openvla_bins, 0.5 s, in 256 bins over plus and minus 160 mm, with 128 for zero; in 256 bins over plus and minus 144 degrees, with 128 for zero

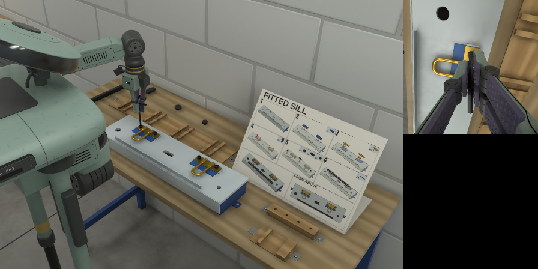R -227 -95 1543, -2 81 59, 49 -51 71, 5. Base. Camera 976, 1 -81 -59

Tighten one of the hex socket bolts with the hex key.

128 134 133 128 128 128 0 128 128 128
